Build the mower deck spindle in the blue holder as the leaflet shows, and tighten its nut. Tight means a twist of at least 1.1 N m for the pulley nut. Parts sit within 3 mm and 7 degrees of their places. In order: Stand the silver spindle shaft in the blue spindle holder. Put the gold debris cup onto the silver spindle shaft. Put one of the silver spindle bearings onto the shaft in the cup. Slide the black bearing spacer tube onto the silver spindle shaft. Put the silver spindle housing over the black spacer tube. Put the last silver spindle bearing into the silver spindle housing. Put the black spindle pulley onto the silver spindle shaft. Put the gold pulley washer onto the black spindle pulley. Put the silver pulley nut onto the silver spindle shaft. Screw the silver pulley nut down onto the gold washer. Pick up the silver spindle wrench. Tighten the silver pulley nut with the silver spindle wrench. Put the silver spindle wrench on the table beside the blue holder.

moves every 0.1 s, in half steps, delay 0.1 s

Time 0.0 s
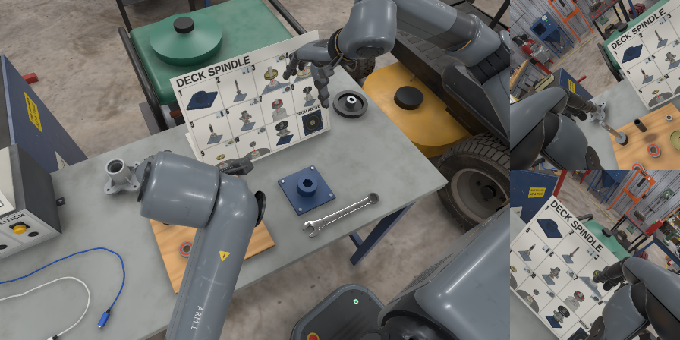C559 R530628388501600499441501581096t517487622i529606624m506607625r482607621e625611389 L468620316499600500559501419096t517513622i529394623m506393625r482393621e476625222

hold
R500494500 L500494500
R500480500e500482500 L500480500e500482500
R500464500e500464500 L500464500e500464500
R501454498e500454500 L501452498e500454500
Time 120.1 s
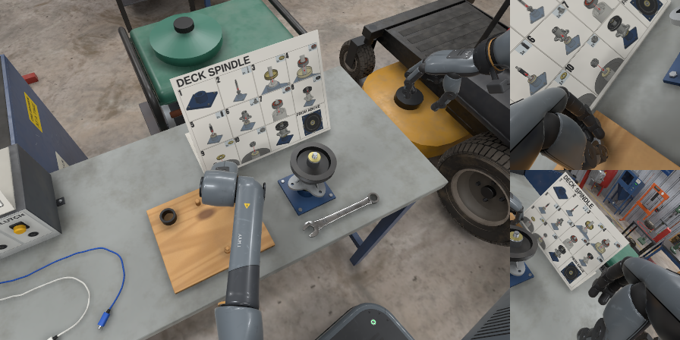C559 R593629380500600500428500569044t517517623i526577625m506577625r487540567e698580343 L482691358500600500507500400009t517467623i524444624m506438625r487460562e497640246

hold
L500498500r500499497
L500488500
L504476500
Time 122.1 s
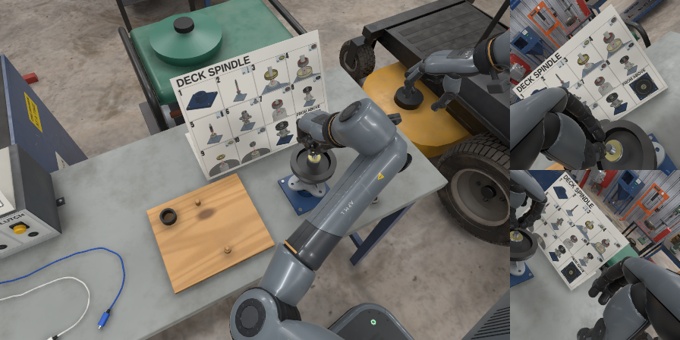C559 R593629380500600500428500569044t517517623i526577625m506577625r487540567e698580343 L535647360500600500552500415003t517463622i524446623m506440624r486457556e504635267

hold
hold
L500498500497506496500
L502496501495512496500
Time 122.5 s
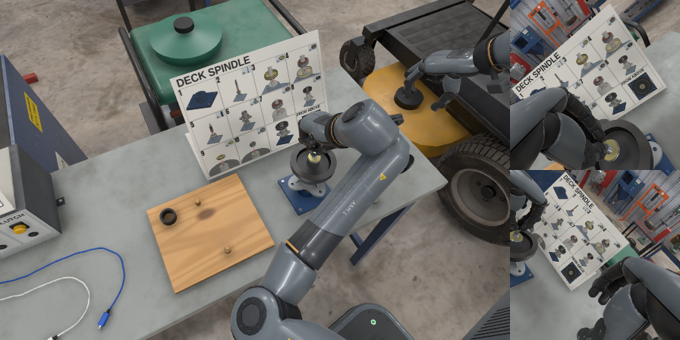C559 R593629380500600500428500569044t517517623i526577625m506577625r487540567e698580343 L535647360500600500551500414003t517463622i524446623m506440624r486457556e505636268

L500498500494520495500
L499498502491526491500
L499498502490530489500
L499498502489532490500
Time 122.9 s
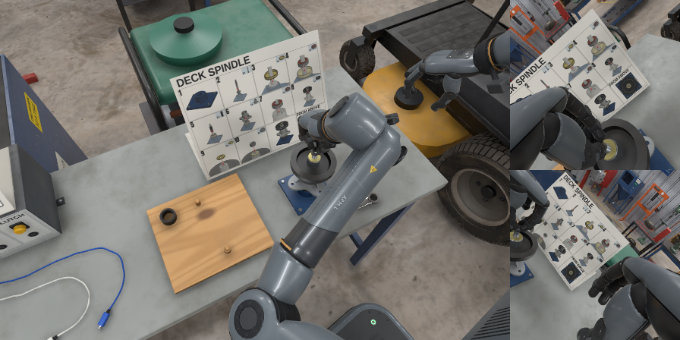C559 R593629380500600500428500569044t517517623i526577625m506577625r487540567e698580343 L535646360505600494536492407003t517463622i524446623m506440624r486457556e504635267

L501500503489532490500
L500500504490532489500
L501502503490532489500
L501502503489532490500
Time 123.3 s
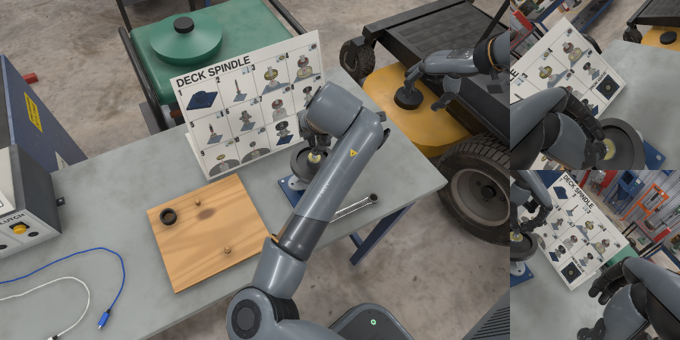C559 R593629380500600500428500569044t517517623i526577625m506577625r487540567e698580343 L536646361510598484511483402003t517463622i524446623m506440624r486457556e503633268

L501500503489530490500
L501500503491526491500
L502502501493520492500
L502500501495514496500
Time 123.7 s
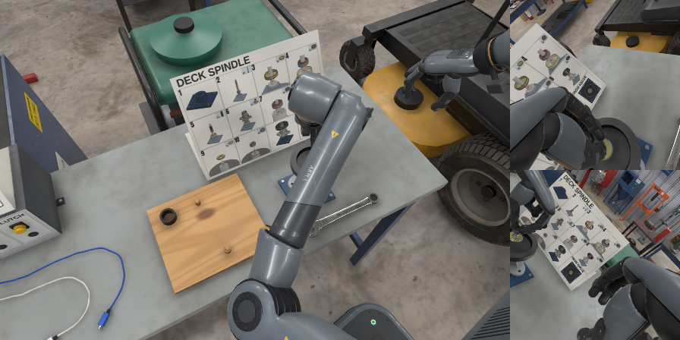C559 R593629380500600500428500569044t517517623i526577625m506577625r487540567e698580343 L536647361512596474488476404003t517463622i524446623m506440624r486457556e504631271

hold
hold
L500500500500500500500
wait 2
L498506499499500497500
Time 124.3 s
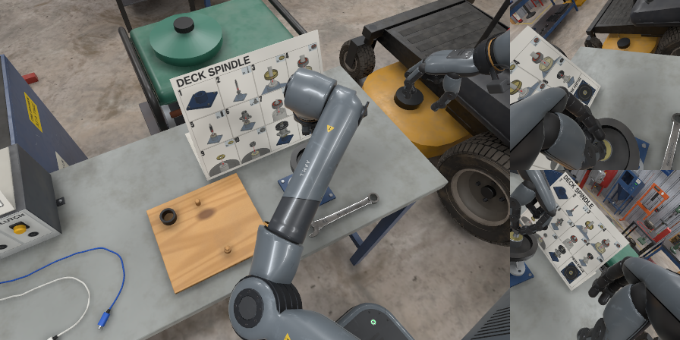C559 R593629380500600500428500569044t517517623i526577625m506577625r487540567e698580343 L536647361512595472484475405003t517463622i524446623m506440624r486457556e504630272

L496510500498500495500
L496512500
L498512499
L500508500
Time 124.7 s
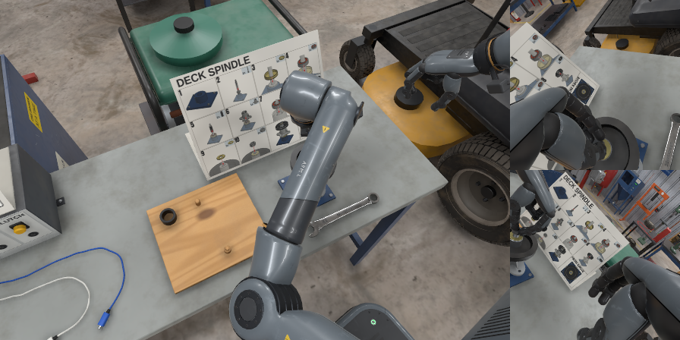C559 R593629380500600500428500569044t517517623i526577625m506577625r487540567e698580343 L536649361515595472483474405003t517463622i524446623m506440624r486457556e504631271

hold
hold
L501502498500508500500
L501502498500516500500
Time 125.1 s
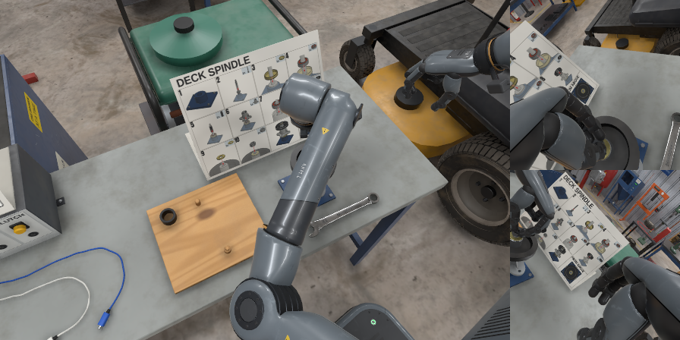C559 R593629380500600500428500569044t517517623i526577625m506577625r487540567e698580343 L536649361514595472483474405003t517463622i524446623m506440624r486457556e505631271

L503502499500526500500
L503502499500536500500
L503502499498548499500
L504502497498558499500
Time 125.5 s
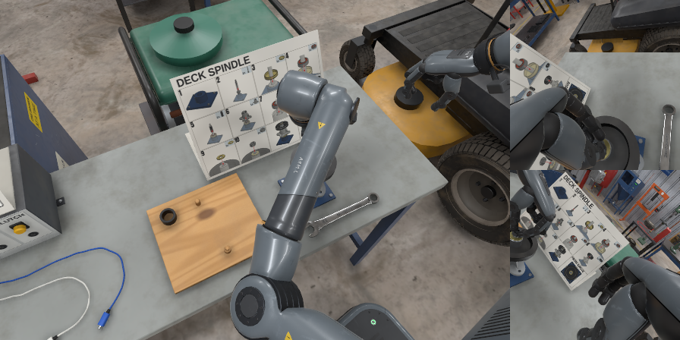C559 R593629380500600500428500569044t517517623i526577625m506577625r487540567e698580343 L536650361508595470465475410003t517463622i524446623m506440624r486457556e505629273

L504502495498570499500
L504500495498578499500
L503500495499582497500
L503500495501582498500
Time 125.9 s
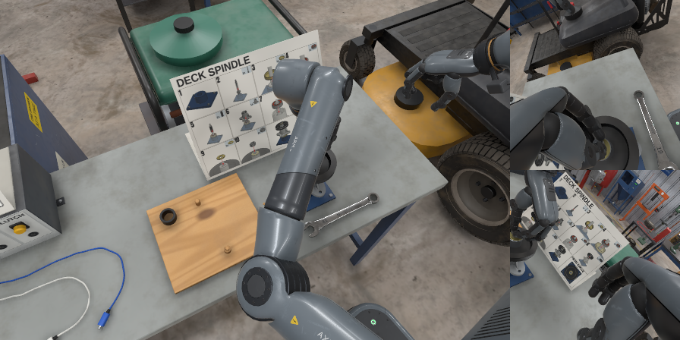C559 R593629380500600500428500569044t517517623i526577625m506577625r487540567e698580343 L537650360492595469425474439003t517463622i524446623m506440624r486457556e508624279

L502500492500578500500e511452532
L500500491498572499500e503436526
L496498494498564499500e505438522
L497498496500554500500e507452517
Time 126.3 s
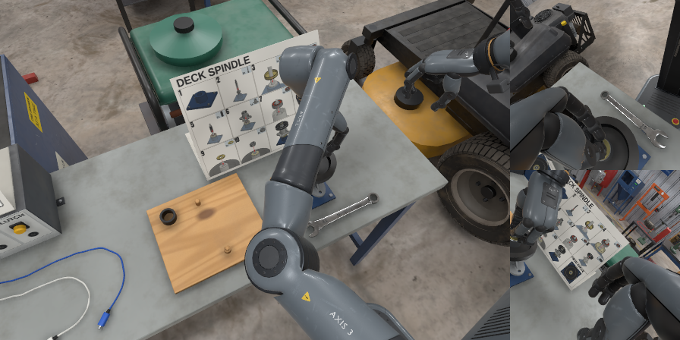C559 R593629380500600500428500569044t517517623i526577625m506577625r487540567e698580343 L537650359477595479403475492003t517463622i524446623m506440624r486457556e511614286

L497498496500530500500
L499498497500510500500
hold
hold
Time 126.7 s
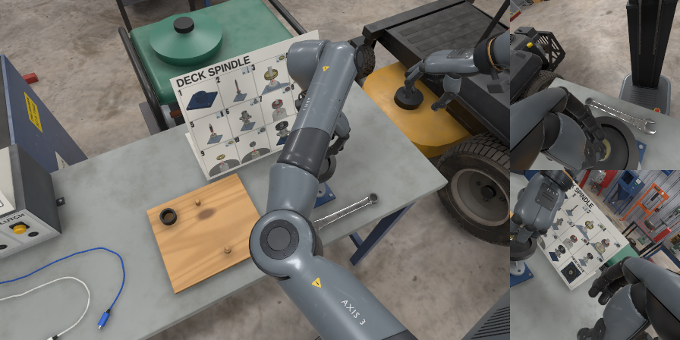C559 R594629380500600500428500569044t517517623i526577625m506577625r487540567e698580343 L536650359473595485405475517003t517463622i524446623m506440624r486457556e512608288

L500500500500498500500
L500500500500496500500t500499499i500497500m500501499r500501502
L500498500500492500500t500506501i501490501m500496500r500501505
L498498499501484498500t500512501i501486501m500492500r500503507
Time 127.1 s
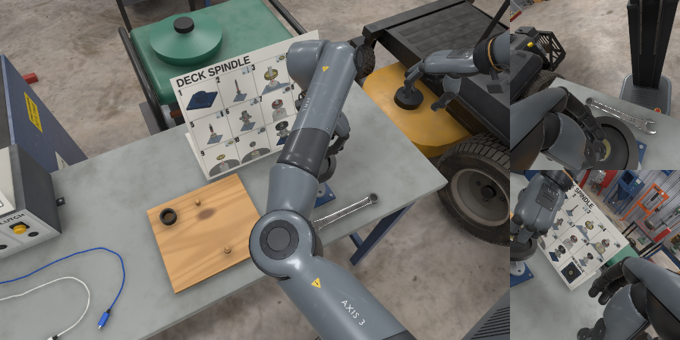C559 R593629380500600500428500569044t517517623i526577625m506577625r487540567e698580343 L536650359473595485404475516003t517463622i524445623m506440624r486458557e512608288

L497496501505468494500i501489501m500492500r500502507
L496496503509452491500m500495501r500501505
L495496502514432489500e449518445
L495496502517416488500
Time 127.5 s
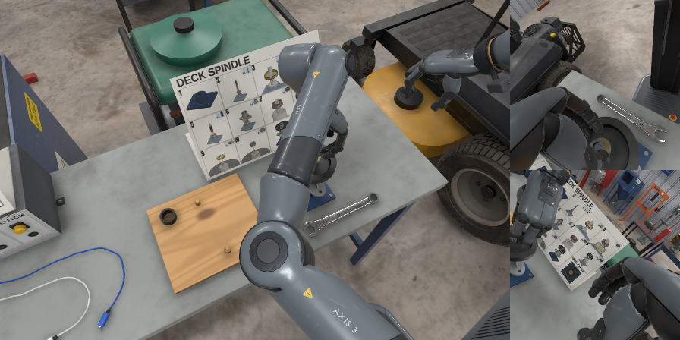C559 R593629380500600500428500569044t517517623i526577625m506577625r487540567e698580343 L536649359480596482403479492025t517474623i525432624m506432624r487460565e508610284

L494496499520406490500
L494498499523400493500
L496500498521398497500
L500500496520396501500
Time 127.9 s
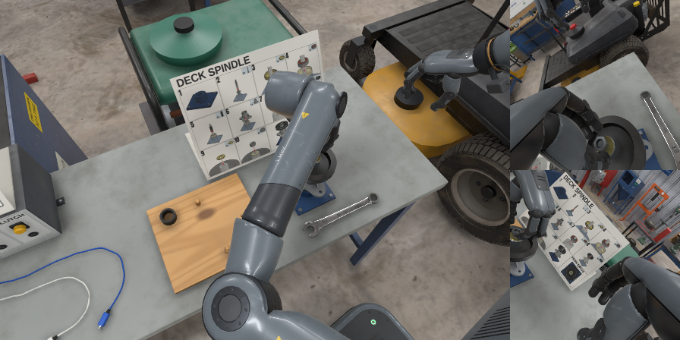C559 R593629380500600500428500569044t517517623i526577625m506577625r487540567e698580343 L535648360497599489430490429027t517475623i525431624m506431625r487460566e495616267

L504500497515396505500
L504502500511396505500
L504502502507396503500
L502504501503396504500
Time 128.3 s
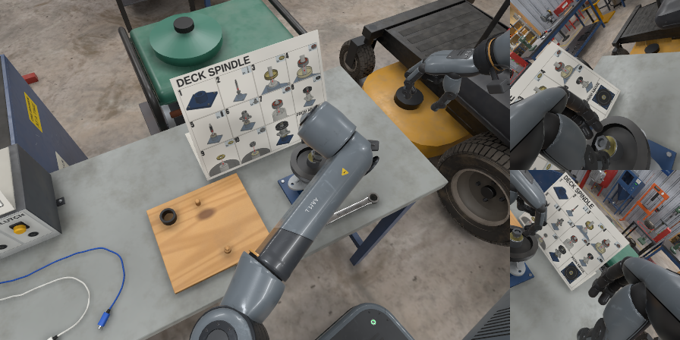C559 R593629379500600500428500569044t517517623i526577625m506577625r487540567e698580343 L535648360501600499502499400027t517475623i525431624m506431625r487460566e493620259

L501506503501396503500
L501506503501400503500e548512572
L500506500500412504500
L500506500500426504500e536484555
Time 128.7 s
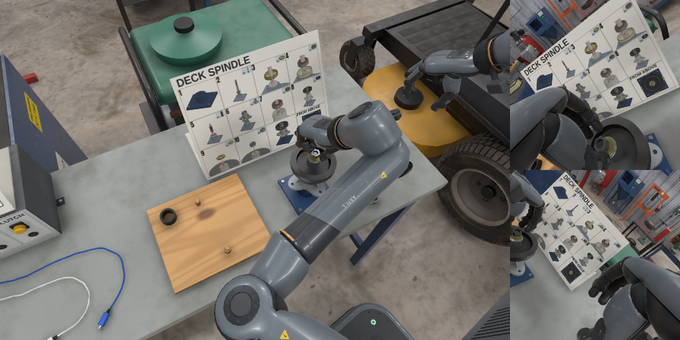C559 R593630380500600500428500569044t517517623i526577625m506577625r487540567e698580343 L535650360502600500577499436027t517475623i525431624m506431625r487460566e503625274

L500506500499442502500e522468542
L498504499499456502500e513460533
L499502497499476502500
L498498499499492502500e501486507
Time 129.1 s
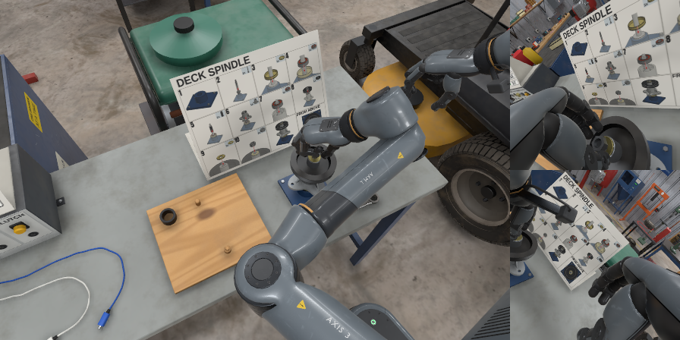C559 R593629380500600500428500569044t517517623i526577625m506577625r487540567e698580343 L535651360501600500596500472027t517475623i525431624m506431625r487460566e506618281

hold
hold
L502500501500506500500t500498500i500502500m500504499
L504502502500510500500t500496500i500504500m500506499e491484496
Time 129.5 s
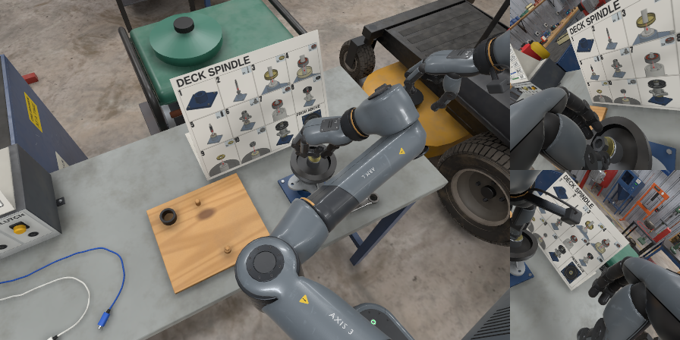C559 R593629380500600500428500569044t517517623i526577625m506577625r487540567e698580343 L535651360500600500596500473027t517475623i525431624m506431625r487460566e506617281

L504502502500512500500e489480495
L504500502500512500500t500497500i500504500m500504500e489480495
L502502501500512500500t500497500i500504500m500504500e489480495
L500500500500512500500t500497500i500504500m500504500e486476491
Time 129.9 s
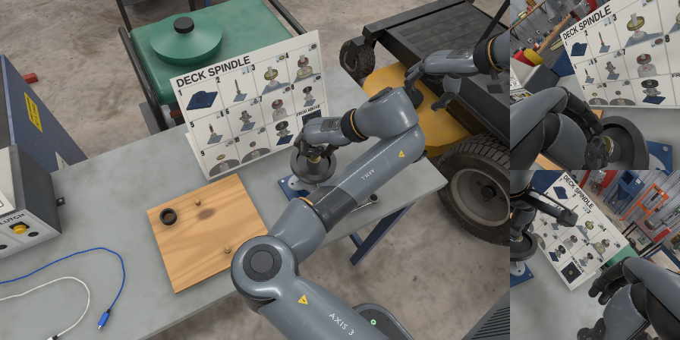C559 R593630380500600500428500569044t517517623i526577625m506577625r487540567e698580343 L536652361500600500593500464017t517471623i525436624m506438624r487460566e504613280

L498500499501518498500t500502500i500504500m500499500e484474488
L498500499500528500500t500502500i500504500m500499500
L499500497498542499500i500505500
L499502497498558499500t500498500i500501500m500501500
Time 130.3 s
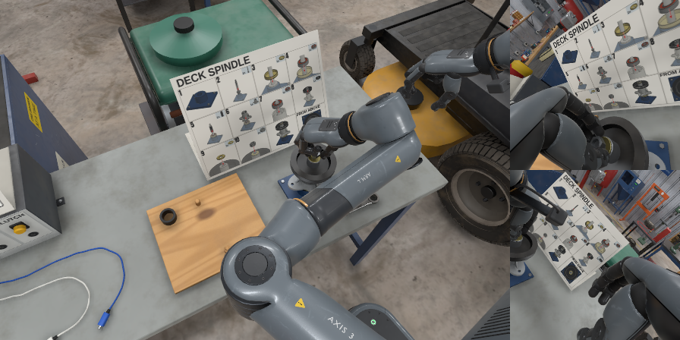C559 R593629380500600500428500569044t517517623i526577625m506577625r487540567e698580343 L536652361500600500585500448016t517472623i525440625m506438624r487460566e499609275

L499502497499580497500t500493499i500502499m500503499r500499499
L498500495499596497500t501488497i500504498m500505498r500500497
L496500494499604497500t501485496i499508497m500506497
L495498496499604497500m500507497r500500497
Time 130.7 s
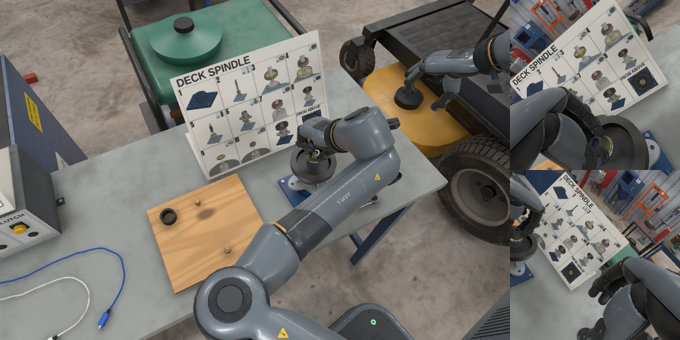C559 R593629380500600500428500569044t517517623i526577625m506577625r487540567e698580343 L536652360500600499538499407011t518468623i525441624m506439624r487460564e491607261

L496498498499600497500i499508497m500508497r500500497
L496498500499596497500r500500497
L496498500501594498500i499507498r500500497
L496498498501592498500r500500497
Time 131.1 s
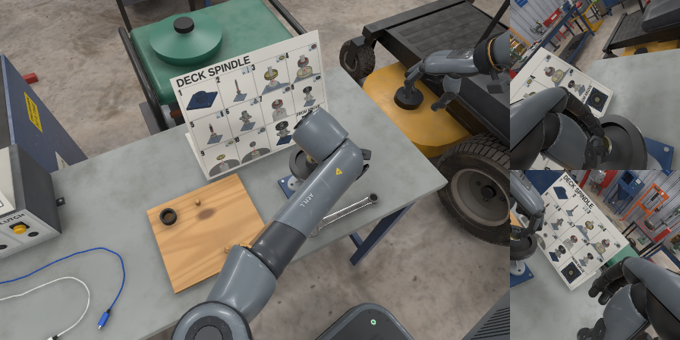C559 R593629380500600500428500569044t517517623i526577625m506577625r487540567e698580343 L535652360500600499464499407010t518468623i524442624m506440624r487460560e489604257

L498500499498594499500
L497500501496598498500t499487496r500499498
L499500502496604498500
L500500500498606499500
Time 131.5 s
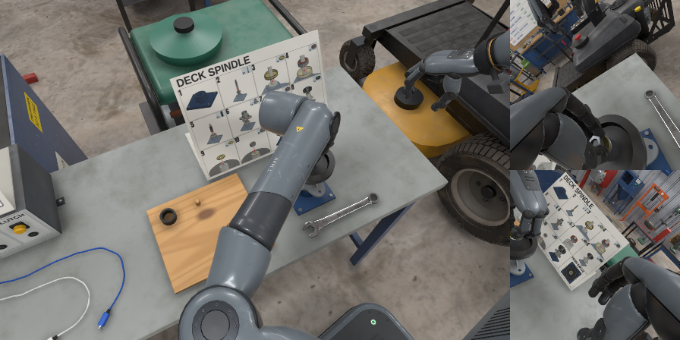C559 R593629379500600500428500569044t517517623i526577625m506577625r487540567e698580343 L535652359499600500411499454010t518468623i524443624m506440624r487459557e494606268

L500498500498606499500r500498499
L500498500496604500500e571476592
L500496500496604500500
L500496500497606501500e588474580
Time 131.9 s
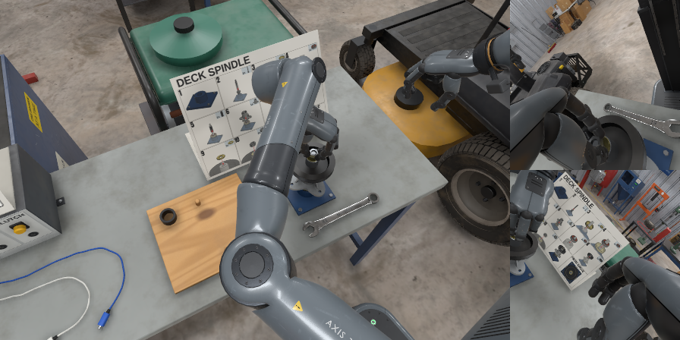C559 R593629380500600500428500569044t517517623i526577625m506577625r487540567e698580343 L535652360500600501403500522010t517468623i524443624m506440624r486457556e504605282

L501496498497596501500e579460562
L499494497496574503500e563458545
L498492499496546503500
L498494499499520502500
